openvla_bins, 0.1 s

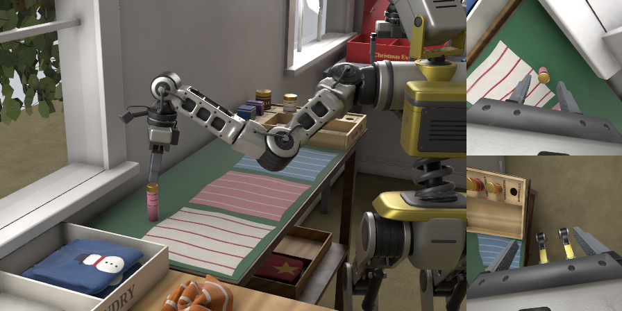R 501 -301 2034, -1 94 34, 100 2 -2, 110. L -187 39 1512, -18 94 31, -16 -33 93, 52. Base. Camera 678, 1 -94 -34

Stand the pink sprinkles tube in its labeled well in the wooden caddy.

128 128 128 128 128 128 255 127 133 130 128 128 128 113 128 128 128
